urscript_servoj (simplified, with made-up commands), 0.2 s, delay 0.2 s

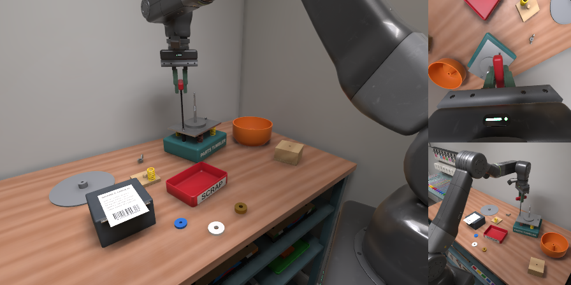R joints 13 54 45 0 81 -145, 693 -219 247, 0 0 -100, 74 67 0, 16. Torso joints 503. Base. Camera 183 348 402, 50 -76 -42, -83 -56 0
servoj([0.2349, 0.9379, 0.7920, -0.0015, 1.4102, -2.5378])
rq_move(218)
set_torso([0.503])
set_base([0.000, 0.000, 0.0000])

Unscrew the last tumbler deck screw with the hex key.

servoj([0.2353, 0.9293, 0.7889, 0.0014, 1.4180, -2.7556])
rq_move(254)
set_base([0.000, 0.000, -0.0001])
